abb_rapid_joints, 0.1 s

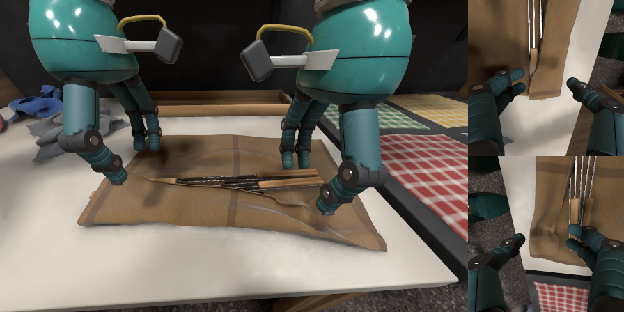R joints 116 50 -112 123 106 -56 83, 315 -100 76, -17 0 -99, 99 0 -17, 59, tips 0 -39 146, 12 38 147, -12 37 147. L joints 112 54 -107 116 108 -62 74, 358 120 83, -17 0 -99, -99 -1 17, 59, tips 0 38 145, 12 -37 147, -12 -37 146. Torso joints 472. Base. Head -3 40. Camera 193 -4 213, 77 -4 -64, -5 -100 0
T_ROB_R: MoveAbsJ [115.9,50.4,-111.5,122.7,106.3,-55.8,82.9], vmax, fine, tool0;
T_ROB_R: g_MoveTo 59.0;
T_ROB_R: Set_thumb [0.0,-38.7,145.6];
T_ROB_R: Set_index [11.5,37.7,146.6];
T_ROB_R: Set_middle [-11.5,37.1,146.8];
T_ROB_L: MoveAbsJ [112.0,54.0,-107.5,115.6,107.9,-62.1,74.0], vmax, fine, tool0;
T_ROB_L: g_MoveTo 58.6;
T_ROB_L: Set_thumb [0.0,38.4,145.5];
T_ROB_L: Set_index [11.5,-37.3,146.7];
T_ROB_L: Set_middle [-11.5,-37.2,146.3];
Set_torso [472.2];
Set_base [0.0,0.0,0.0];
Set_head [-2.9,40.0];

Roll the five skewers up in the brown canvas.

T_ROB_R: MoveAbsJ [115.9,50.4,-111.6,122.8,106.1,-55.8,83.0], vmax, fine, tool0;
T_ROB_R: g_MoveTo 59.4;
T_ROB_R: Set_thumb [0.0,-38.4,145.6];
T_ROB_R: Set_index [11.5,37.0,147.1];
T_ROB_R: Set_middle [-11.5,37.3,146.8];
T_ROB_L: MoveAbsJ [111.9,54.0,-107.4,115.5,107.9,-62.2,73.9], vmax, fine, tool0;
T_ROB_L: g_MoveTo 59.2;
T_ROB_L: Set_thumb [0.0,38.5,145.4];
T_ROB_L: Set_index [11.5,-37.3,146.6];
T_ROB_L: Set_middle [-11.5,-37.3,146.2];
Set_head [-2.8,39.8];
